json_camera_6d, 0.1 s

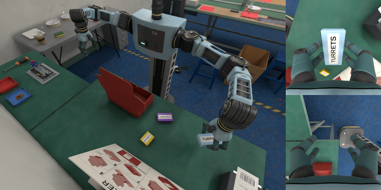R -367 -312 918, 1 62 78, 56 -65 51, 81, tips 19 -48 131, 19 49 131, -19 48 131, -19 -48 131. L 296 193 575, 1 63 78, 6 77 -63, 44, tips 19 30 131, 19 -30 131, -19 -30 131, -19 31 131. Base. Camera 1489, -1 -63 -78
{"right": {"position": [-0.367, -0.312, 0.918], "rotation": [-0.826, -0.437, 0.356, 0.564, -0.649, 0.511], "gripper": 0.081, "thumb": [0.019, -0.048, 0.131], "index": [0.019, 0.049, 0.131], "middle": [-0.019, 0.048, 0.131], "ring": [-0.019, -0.048, 0.131]}, "left": {"position": [0.296, 0.193, 0.575], "rotation": [0.998, -0.055, 0.031, 0.062, 0.774, -0.630], "gripper": 0.044, "thumb": [0.019, 0.030, 0.131], "index": [0.019, -0.030, 0.131], "middle": [-0.019, -0.030, 0.131], "ring": [-0.019, 0.031, 0.131]}, "base": [0.000, 0.000, 0.000]}

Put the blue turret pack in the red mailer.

{"right": {"position": [-0.367, -0.312, 0.918], "rotation": [-0.826, -0.437, 0.356, 0.564, -0.648, 0.512], "gripper": 0.081, "thumb": [0.019, -0.049, 0.131], "index": [0.019, 0.049, 0.131], "middle": [-0.019, 0.048, 0.131], "ring": [-0.019, -0.048, 0.131]}, "left": {"position": [0.254, 0.157, 0.594], "rotation": [0.999, 0.021, -0.029, -0.034, 0.782, -0.623], "gripper": 0.029, "thumb": [0.019, 0.022, 0.129], "index": [0.019, -0.018, 0.128], "middle": [-0.019, -0.018, 0.128], "ring": [-0.019, 0.019, 0.128]}, "base": [0.000, 0.000, 0.000]}
